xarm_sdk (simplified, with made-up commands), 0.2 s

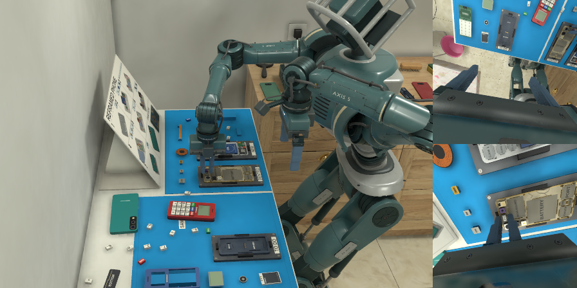R 451 9 37, -1 0 -100, -100 0 1, 14. L 277 311 319, 0 0 -100, 0 -100 0, 110. Base. Camera 556 1293 1032, -8 -82 -57, -100 8 3
right.set_servo_cartesian([450.7, 9.4, 36.6, 179.7, -0.1, -90.1])
right.set_gripper_position(108)
left.set_servo_cartesian([276.8, 311.4, 319.4, -180.0, 0.0, 0.0])
left.set_gripper_position(850)
base.move(0.0, 0.0, 0.0)

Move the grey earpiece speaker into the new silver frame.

right.set_servo_cartesian([450.6, 8.8, 36.6, 180.0, -0.1, -89.9])
left.set_servo_cartesian([276.7, 311.3, 319.3, -180.0, 0.0, 0.0])
base.move(-0.1, -0.1, 0.0)
